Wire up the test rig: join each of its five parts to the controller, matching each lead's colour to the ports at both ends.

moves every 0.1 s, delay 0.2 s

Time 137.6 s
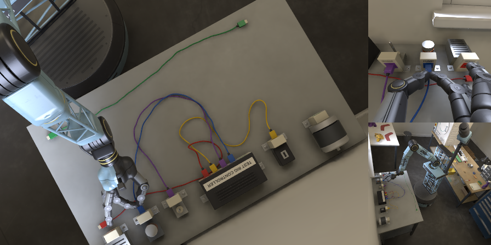C585 R461859221535559427410500456000t500489675i530601673m500507678r470601673e414708298

R498498503t500487501i500513490m500513501r500514489
R497497506t500493501
R494493510i500505496
R493490513i500505496
R490488513501500501500i500505496
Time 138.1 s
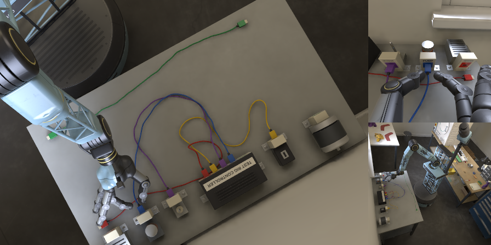C585 R460858223535559427410500457020t500477676i530620661m500520678r470624657e413706299

R487488511503499502500
R483492503505499504500
R478496496506498505500
R472501487506498506500
R465503482506498506500
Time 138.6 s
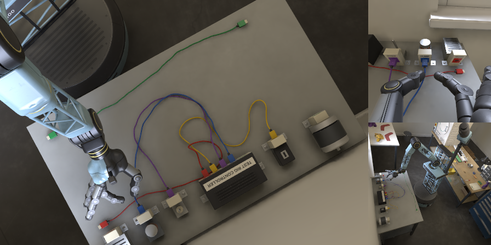C585 R454853227534563430410499456021t500477676i530625657m500521678r470624657e409700302

R463505481505498505500
R466505482503498504500
R476508485502498503500
R487511489
R495511493501499501500
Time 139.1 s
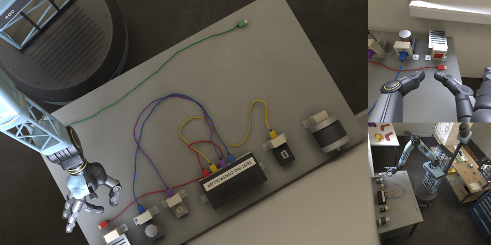C585 R437856218530571437412495452021t500477676i530625657m500521678r470624657e396698298

R500509495501500501500
R501505497
hold
R500501500
hold
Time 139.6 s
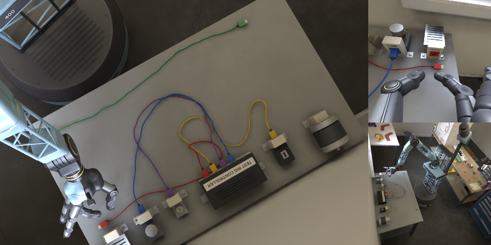C585 R436860216530572438413494451021t500477676i530625657m500521678r470624657e395701295

hold
R501500498
R502500496
R505501492e506503499
R507501488
R509502484
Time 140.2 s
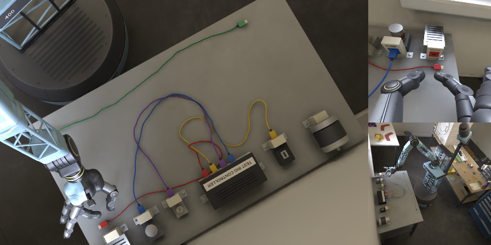C585 R436860214530572438413494452021t500477676i530625657m500521678r470624657e396702295

R509503481
R510506482
R509510485
R505512491
R501512496
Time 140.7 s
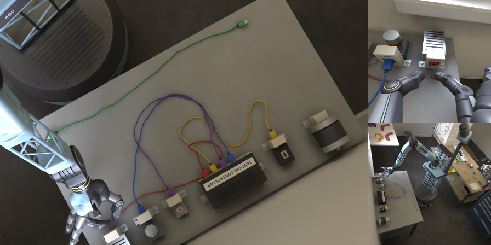C585 R441863206530573438413494452021t500477676i530625657m500521678r470624657e399707292

R500510499
R500507500
R498505504m500500501
R496505507
R493505513m500501502
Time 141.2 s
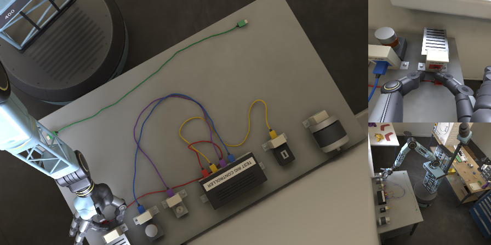C585 R442866204530572437413494452020t500477676i530625657m500520677r470624657e400710290

R490505518501500500500
R488506521
R489506520
R491506516m500502502
R494505512m500502501
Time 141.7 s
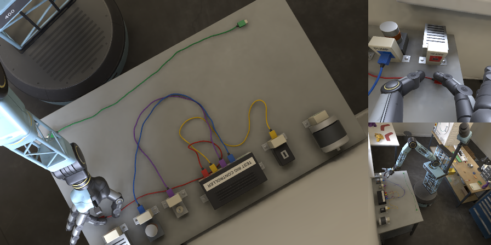C585 R438866211530571437413493451019t500477676i530625657m500520678r470624657e399708291

R497503507502502500500
R499499504502503500500
R501492503502506500500m500502501
R501485502501510499500
R502481501500514499500m500499500e531486525
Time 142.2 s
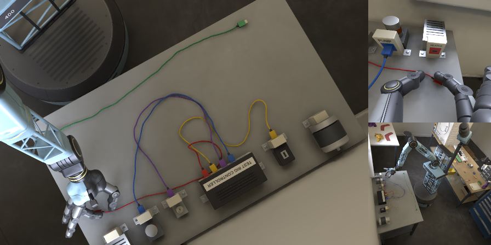C585 R436866214528572437412493453021t500477676i530625657m500521678r470624657e399706292

R502484501500517500500m500499499e541489529
R503489501500519501500
R502493502500520501500
R502497502500519501500
R502499502500519501500
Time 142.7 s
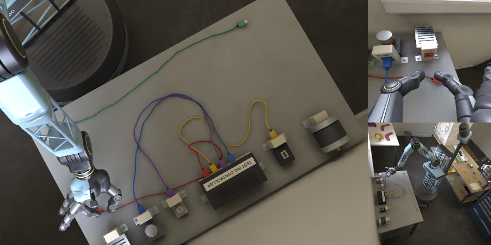C585 R436858215511572432403494478021t500477676i530625657m500521678r470624657e418701306

R502500501500518501500
R503499501500517501500
R502499501500515501500
R502500501500513501500
R501501501500511501500
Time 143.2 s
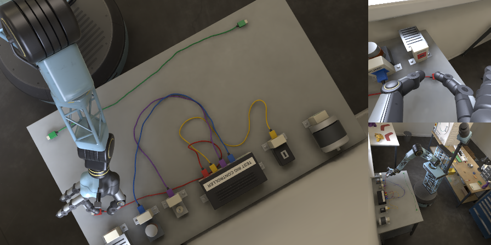C585 R436858215490573432401494508021t500477676i530625657m500521678r470624657e441707320

R501500501499510500500
R502499500499508500500e527518521
R502499499499508500500e500502498
R500499499499511501500e479490480
R499499500500515500500
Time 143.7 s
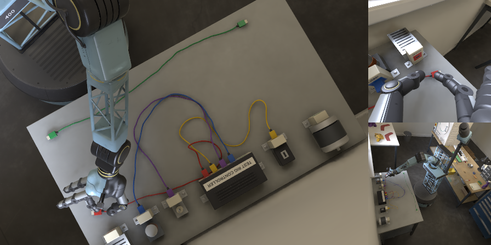C585 R437858216480573434403494524021t500477676i530625657m500521678r470624657e455714331

R501499500501517500500
R502499500501518500500
R501499500500519500500
R501500500500520500500
R502500500500521500500
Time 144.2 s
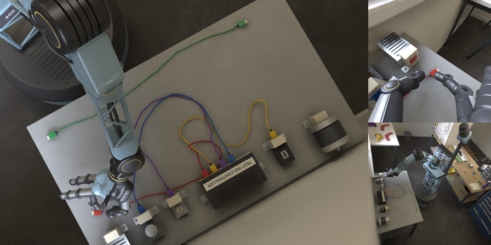C585 R437857216464572441412494547021t500477676i530625657m500521678r470624657e445711320

R501500499501521500500
R501500499501520500500
R501501498500519500500
R501503498500517500500
R501506499500514500500e504518490
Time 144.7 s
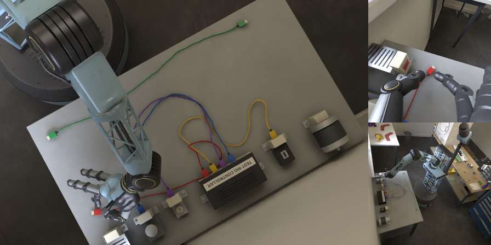C585 R437857216445573458434494575021t500477676i530625657m500521678r470624657e442717311

R500506499500511500500
R500505500500507500500
R500503499500504500500
hold
hold
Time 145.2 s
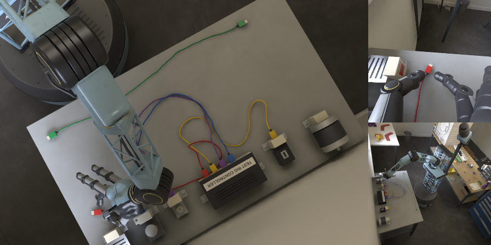C585 R438859216437573472453494588021t500477676i530625657m500521678r470624657e443725306

hold
hold
hold
R500500500500499500500
R500499500500497500500
R499497501500494500500
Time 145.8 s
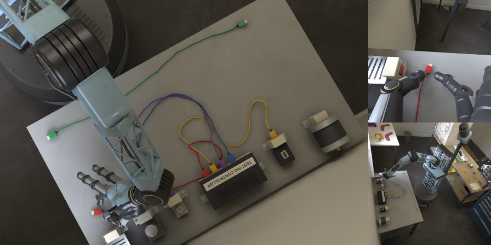C585 R438860216437573472454494588021t500477676i530625657m500521678r470624657e443726306

R499495502500490500500
R498495502500486500500
R498496503500483500500
R497496504500482500500
R496497504499481500500
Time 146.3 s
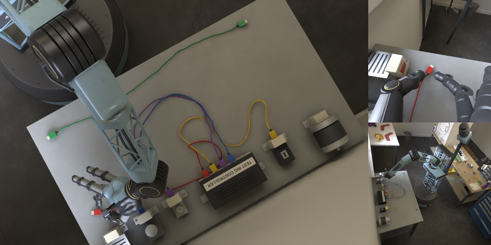C585 R437858216442572463440494580021t500477676i530625657m500521678r470624657e443721309

R496497504499480500500
R496498504500479500500
R496498504500479500500e509489523
R495499504500480500500e514493525
R497500504500483500500e517498524
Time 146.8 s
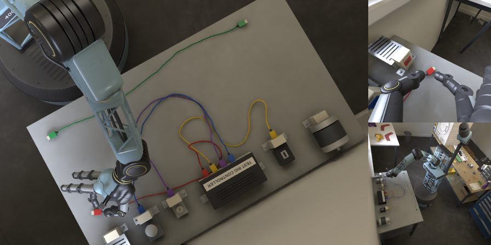C585 R435857217460572443415494552021t500477676i530625657m500521678r470624657e445711320

R497500503500487500500
R497500502500488500500
R497500502500489500500
R497499502500491500500
R497500501500493500500
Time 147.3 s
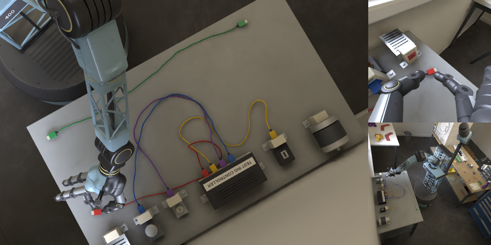C585 R434857219475572436405494530021t500477676i530625657m500521678r470624657e452711329

R497500500500493500500
R498500501500492500500
R498499501500490500500
R497499501500487500500
R496499501500485500500
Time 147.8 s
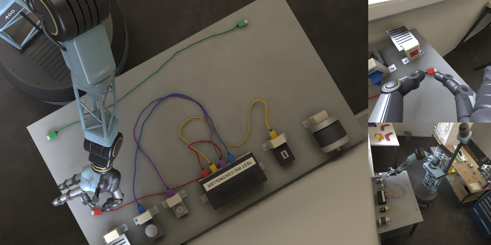C585 R434857219485572433401493515021t500477676i530625657m500521678r470624657e443706324

R495499501500483499500
R495499502500482499500
R494499501500481499500
R495499502500480499500
R496501501500479499500
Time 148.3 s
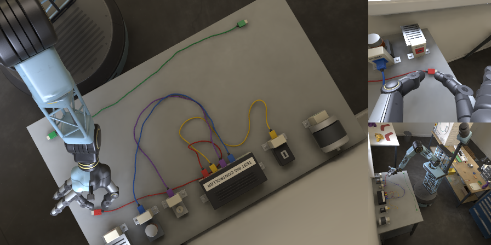C585 R432856220504572431401493487021t500477676i530625657m500521678r470624657e420698310

R496503500500480500500
R497506498500483500500
R499508496500486499500
R499508496501490499500
R499506496501494499500
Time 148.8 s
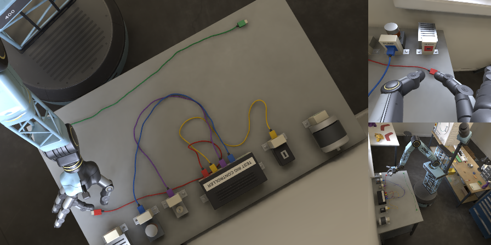C585 R431858220525572435410493457021t500477676i530625657m500521678r470624657e400698299

R501503498500496500500
R500502499
hold
hold
hold
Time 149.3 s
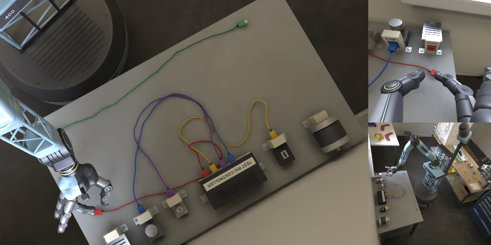C585 R431860219530572438413494451021t500477676i530625657m500521678r470624657e396700296

R501500498
R503500496
R505501493
R507501490
R510502485
R513503482
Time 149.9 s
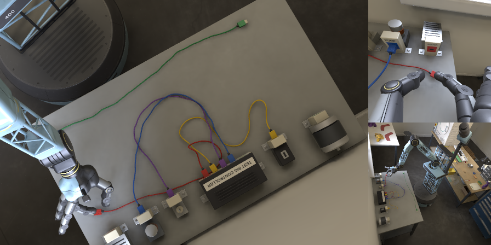C585 R433860217529572438413494451021t500477676i530625657m500521678r470624657e396701296

R512507484
R510509487e509512493
R505512492e507512493
R502513496e505512493
R500510499e503509495
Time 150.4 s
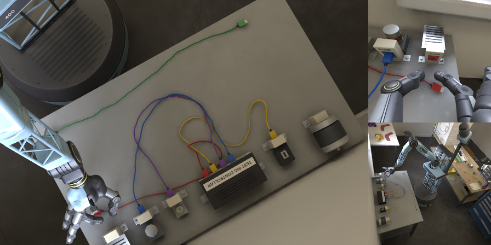C585 R438863210530572438413494451021t500477676i530625657m500521678r470624657e399706292

R499506501e502505497
R499503503e501502499
R497502506e500499500
R495502512e500497502
R493501518e499495503
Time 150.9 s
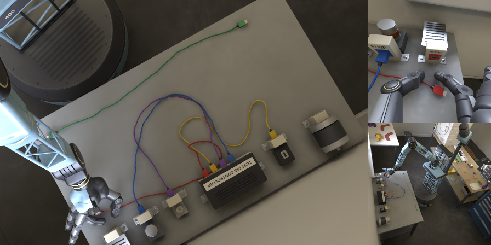C585 R438867209530572437413494451021t500477676i530625657m500521678r470624657e400709291

R491501521e500495504
R491501520e500495504
R494502515e500497503
R496501510e500498502
R498499505501501500500e503497503
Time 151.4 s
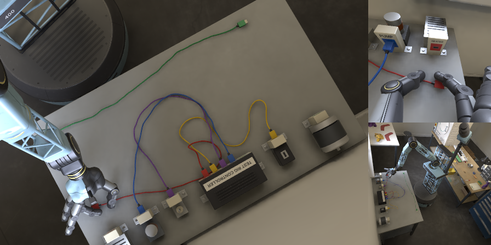C585 R435867217530572437413494452020t500477676i530625657m500521678r470624657e400706292

R499496503501503500500e507495506
R501490501500506500500e513492512
R501485501500510500500e519489518
R502483501500514501500e527487524
R502484501500517501500e535489528
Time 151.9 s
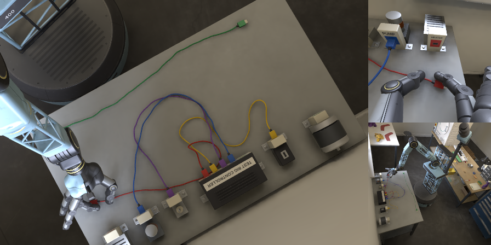C585 R434865220527572436410495457020t500477676i530625657m500521678r470624657e404703297

R503487502500519500500e542493530
R503491502500521500500e547498532
R503494502500521501500e550503532
R503497502500520501500e551508532
R502498502500519501500
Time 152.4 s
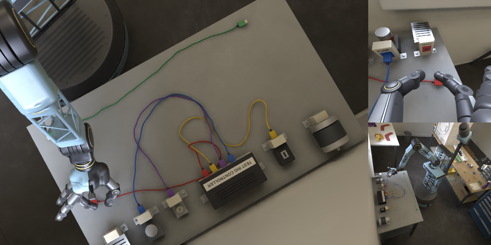C585 R434859220509573432402495482020t500477676i530625657m500521678r470624657e418700307

R502500502500518501500
R502500501500516501500
R502499501499513501500
R501500501499511501500
R501500501500509501500
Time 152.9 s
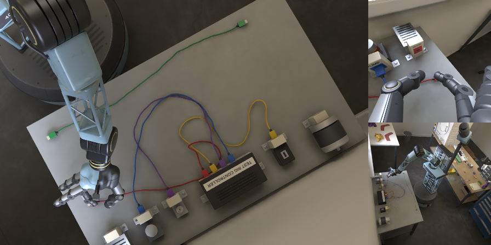C585 R435858221485573433401494516020t500477676i530625657m500521678r470624657e445706325

R502500500500509500500e525515519
R502499499499510500500e510507506
R501500500500511500500
R500500500500511501500e483494482
R500500501500513500500
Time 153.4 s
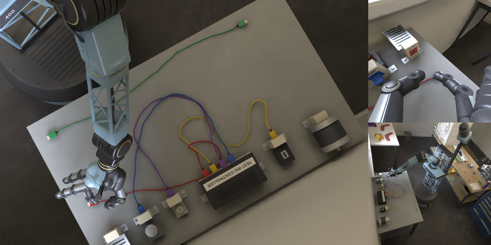C585 R435857221474572436405494532020t500477676i530625657m500521678r470624657e453711331

R501499500500516500500e478496475
R502499500500519500500
R501500500501520500500
R501500500501521500500
R501500500500521500500
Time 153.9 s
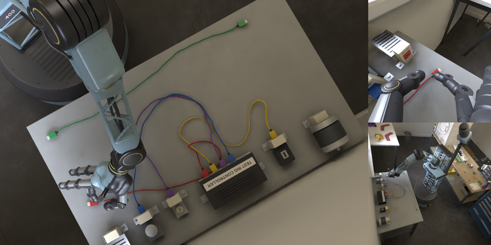C585 R436857222458572445417494556020t500477676i530625657m500521678r470624657e444711320

R502500500500521500500
R502500500500520500500
R501499499500520500500
R500499499500521500500
R501499499500521500500
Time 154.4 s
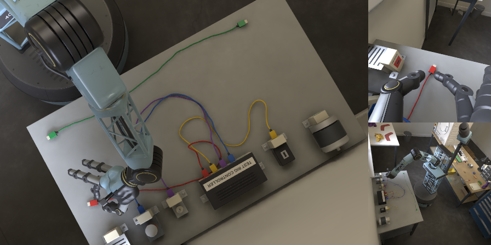C585 R436857222441572464442494582020t500477676i530625657m500521678r470624657e442717311

R500500499500521500500
R501501499500520500500e494520480
R500503499500519500500e488520476
R499504498501518500500e484520474
R499505498501515500500e483518475
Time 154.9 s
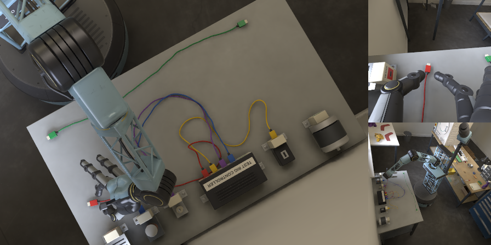C585 R437857223432572487475494597020t500477676i530625657m500521678r470624657e439727302

R499506498500512500500e484516479
R500505499500508500500e487511485
R499503500500504500500e491507490
R501500500500502500500e495502495
hold
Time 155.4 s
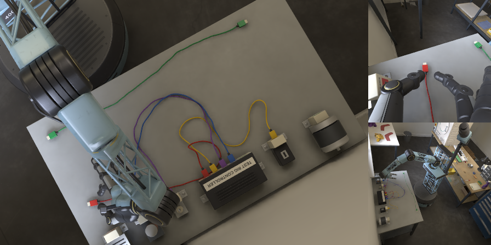C585 R436859222431572502497494600020t500477676i530625657m500521678r470624657e432734292

hold
R500501500
hold
hold
hold
R499500500500499500500
